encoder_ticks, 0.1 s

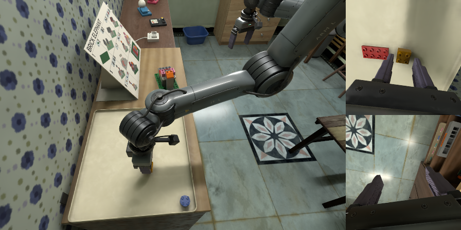R joints 15 -9 -31 78 7 -95 25, 463 7 127, 0 0 -100, 0 100 0, 94. L joints 5 8 79 77 33 -85 -49, 100 668 49, 0 0 -100, -89 46 -1, 42. Torso joints 657. Base. Camera -139 708 609, 54 -29 -79, -45 -89 3
2219,1949,1692,2932,2126,967,2338,94,2100,2137,2948,2922,2418,1083,1490,42,657,0,0,2048

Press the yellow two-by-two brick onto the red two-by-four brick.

2220,1949,1692,2932,2126,966,2338,94,2100,2136,2946,2924,2420,1084,1492,42,657,0,0,2048
